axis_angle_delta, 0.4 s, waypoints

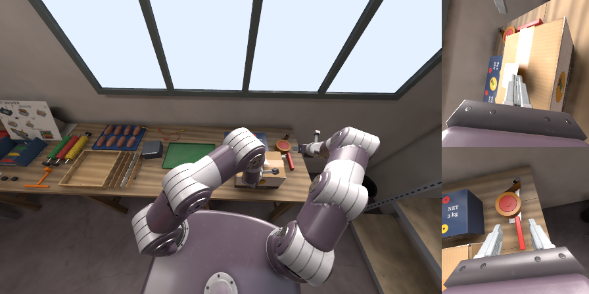R 612 -394 188, 62 5 -78, 8 -100 0, 56. L 456 -153 210, 72 -33 -61, -67 -7 -74, 0. Base. Head 8 53. Camera 17 7 908, 60 8 -80, 14 -99 0

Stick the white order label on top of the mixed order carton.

right position: 0.0 0.0 0.0; rotation: -0.98 -0.03 0.19 0.1
left position: -0.8 0.0 -1.7; rotation: -0.36 0.62 -0.70 0.1; gripper: 1.5
base: 0.0 0.0 0.0
